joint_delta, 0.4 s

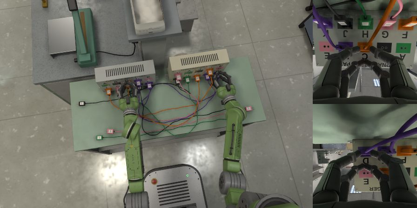R joints 18 -20 51 65 44 -36 -118, 664 -312 908, 94 0 -34, 0 100 0, 18, tips 19 -15 146, 18 19 146, -18 4 146, -18 -7 146. L joints -4 -26 58 74 5 -39 -75, 665 169 971, 95 -2 -32, 2 100 0, 18, tips 19 16 146, 18 -17 146, -18 -6 146, -18 5 146. Torso joints 698. Base. Camera 280 91 2014, 25 -4 -97, -17 -99 0

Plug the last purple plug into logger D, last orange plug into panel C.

R493535488471491510503485t499520490i500469485m500471481r500528482 L502536489468500507496484t500481492i500527488m500526485r500474484 B500500500
